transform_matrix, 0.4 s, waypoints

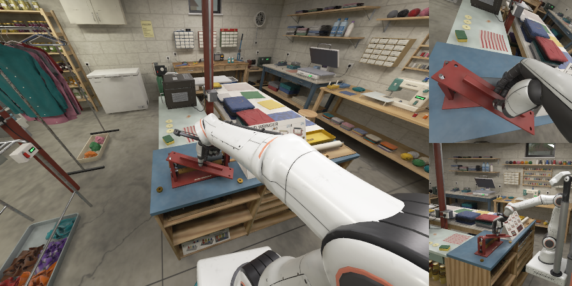R 529 126 169, -3 21 -98, 94 -33 -10, 12, tips 21 50 176, 33 84 178, 9 84 178, -14 59 80, -31 59 73. Base. Camera 26 143 676, 77 -13 -62, -16 -99 0
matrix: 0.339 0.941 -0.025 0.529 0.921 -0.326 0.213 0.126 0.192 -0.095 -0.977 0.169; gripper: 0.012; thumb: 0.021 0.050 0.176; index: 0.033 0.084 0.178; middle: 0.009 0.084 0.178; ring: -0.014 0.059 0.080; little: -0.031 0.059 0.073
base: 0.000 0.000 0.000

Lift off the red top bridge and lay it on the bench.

matrix: 0.338 0.941 -0.011 0.529 0.938 -0.336 0.085 0.125 0.076 -0.039 -0.996 0.194; gripper: 0.000; thumb: 0.025 0.079 0.165; index: 0.031 0.069 0.173; middle: 0.008 0.069 0.171; ring: -0.015 0.061 0.079; little: -0.031 0.060 0.072
